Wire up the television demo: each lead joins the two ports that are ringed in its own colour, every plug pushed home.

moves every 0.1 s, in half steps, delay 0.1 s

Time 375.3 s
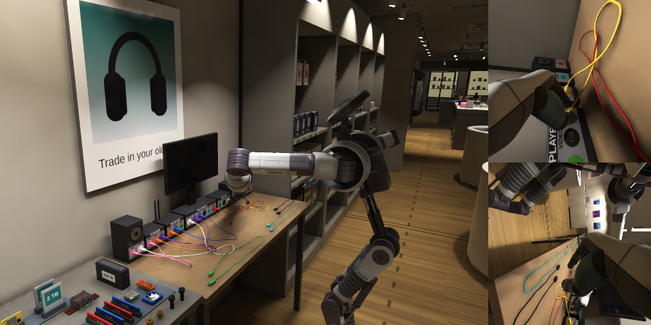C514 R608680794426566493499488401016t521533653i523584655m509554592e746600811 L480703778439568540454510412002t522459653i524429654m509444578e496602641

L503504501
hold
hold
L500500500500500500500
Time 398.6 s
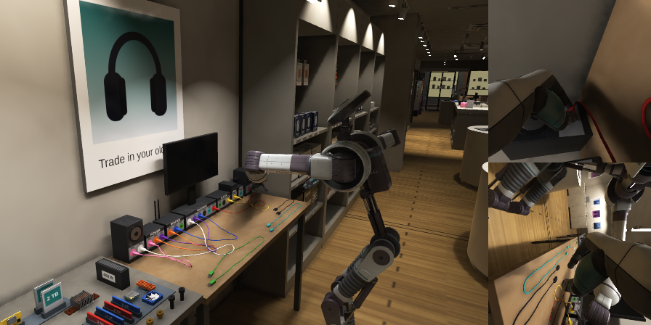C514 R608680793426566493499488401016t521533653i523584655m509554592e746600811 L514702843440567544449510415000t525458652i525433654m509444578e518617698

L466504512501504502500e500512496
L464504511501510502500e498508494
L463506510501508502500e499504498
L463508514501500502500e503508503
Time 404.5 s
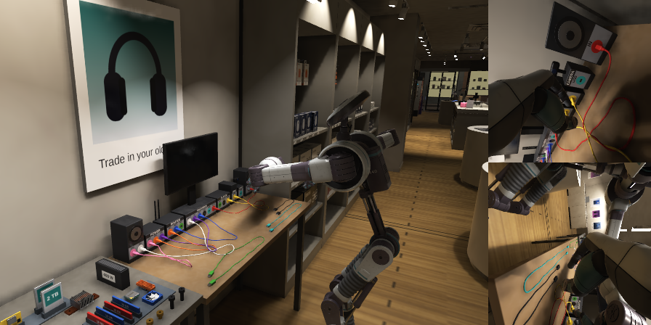C514 R608680794426566493499488401016t521533653i523584655m509554592e746600811 L515691796459577452584510446016t521468654i523417654m509446593e525637700

L499508492
hold
hold
hold
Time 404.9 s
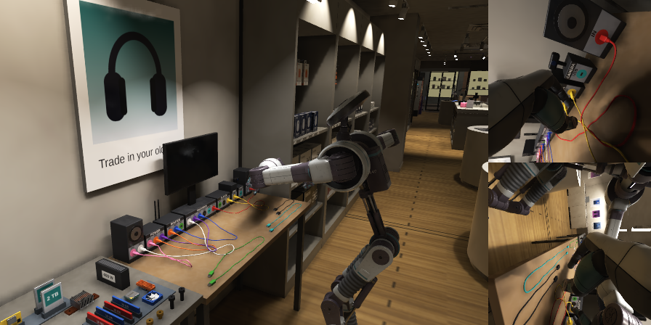C514 R607680794426567493499488401016t521533653i523584655m509554592e746600811 L514692795463577449587510452016t521468654i523417654m509446593e526638701

B493500500
B480500500
B465500500
B452500500
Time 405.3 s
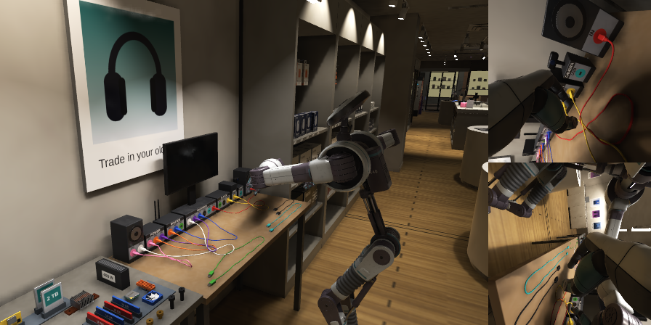C514 R610681792426567492499488401016t521533653i523584655m509554592e752600807 L518694793463577449587510452016t521468654i523417654m509446593e533638697

B444500500
L507494497501500502500 B441500500
B442500500
B448500500
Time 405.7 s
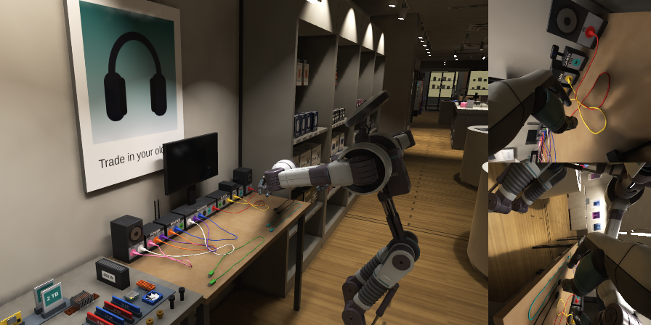C514 R630680781426566493499488401016t521533653i523584655m509554592e768600798 L537692781462577449587511452016t521468654i523417654m509446593e549638688

B459500500
B472500500
L493506503 B487500500
hold
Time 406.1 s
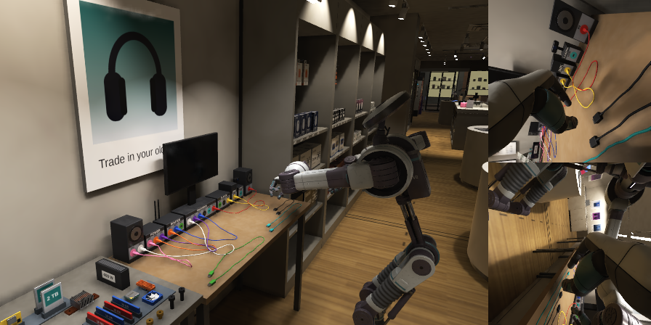C514 R648680770425566493499488401016t521533653i523584655m509554592e786600788 L555691771462577449587511452016t521468654i523417654m509446593e566638678

hold
hold
hold
hold
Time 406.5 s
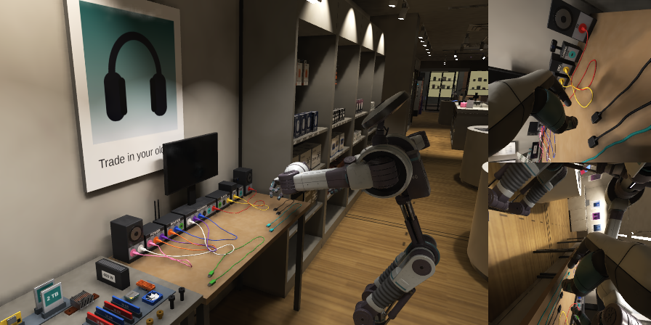C514 R645681772426567492499488401016t521533653i523584655m509554592e785600789 L552693772462577449587510452016t521468654i523417654m509446593e565638678

hold
hold
hold
hold
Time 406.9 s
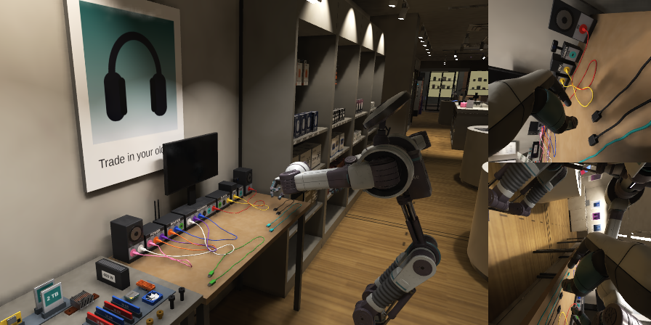C514 R646680771426566493499488401016t521533653i523584655m509554592e785600788 L553692772462577449587511452016t521468654i523417654m509446593e565638678

L504516500493500503500t500501500i500499501
L507534501488498507500
L510550502482498510500i500499500
L508552503482500510500
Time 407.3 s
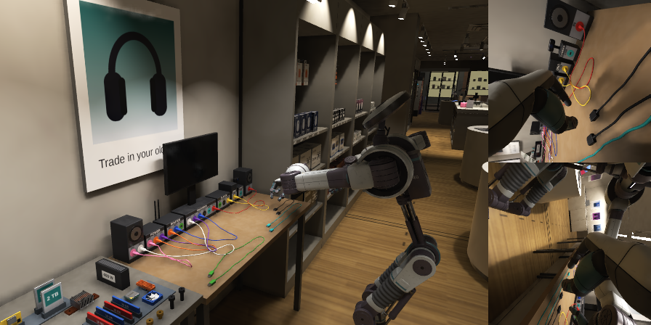C514 R646680771426567493499488401016t521533653i523584655m509554592e785600788 L554696772461574445587511452017t521468654i523415655m509446593e568639681

L505554502486500508500
L502550499493500505500e529542507
L500542500e522542499
L499536498500500500500
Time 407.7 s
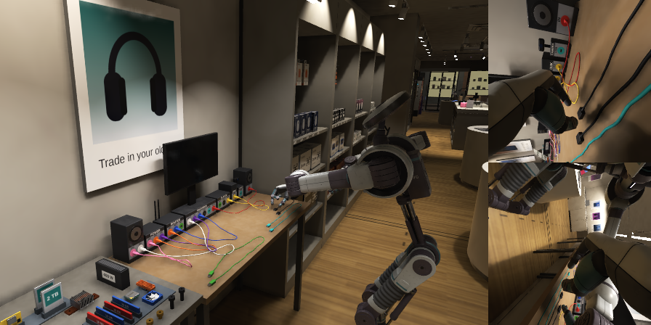C514 R646680771426566493499488401016t521533653i523584655m509554592e785600788 L555708772457566438587510451018t521468654i523415655m509446593e576648685

L500526500
L500518500
L500512500
Lt505501500
